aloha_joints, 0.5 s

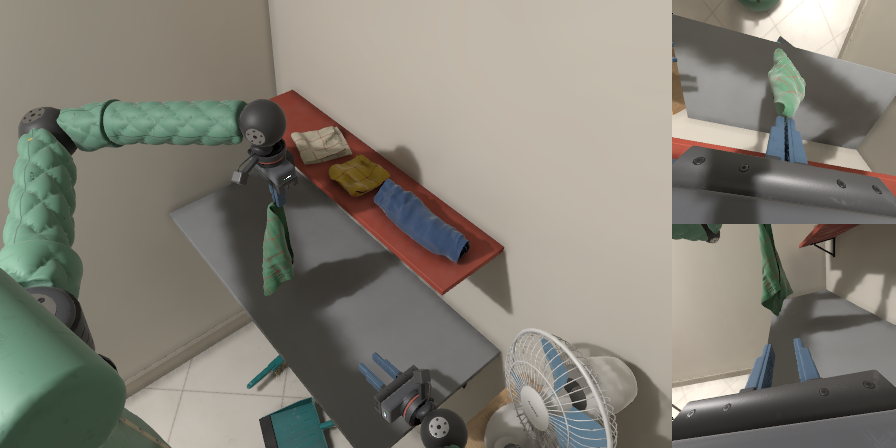R joints 43 42 -69 116 -60 29 -69, 584 79 153, -7 99 -16, 100 7 0, 28. L joints 83 79 -70 129 93 -99 54, 574 413 385, 8 1 -100, -6 100 0, 2. Torso joints 747. Base. Camera 208 -330 1164, 39 57 -72, 82 -57 0
[1.454, 1.371, -1.217, 2.254, 1.628, -1.721, 0.938, 0.02, 0.743, 0.728, -1.213, 2.024, -1.039, 0.508, -1.199, 0.26, 0.747, 0.000, 0.000, 0.000]

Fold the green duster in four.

[1.460, 1.249, -1.210, 2.248, 1.692, -1.788, 1.065, 0.03, 0.634, 0.679, -1.114, 1.993, -0.943, 0.537, -1.335, 0.26, 0.747, 0.000, 0.000, 0.000]
